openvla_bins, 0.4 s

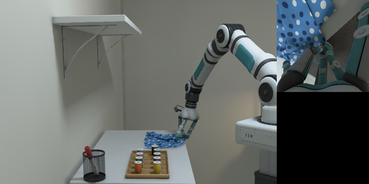R 252 227 1756, -13 98 13, 96 15 -23, 0, tips 0 -9 149, 113 -36 129, 6 5 151, -6 5 151, -113 -37 129. Camera 1410, -2 -99 -12

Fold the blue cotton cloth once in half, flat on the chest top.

120 108 127 132 111 131 11 128 139 122 122 130 133 123 121 124 134 120 122 134 130 133
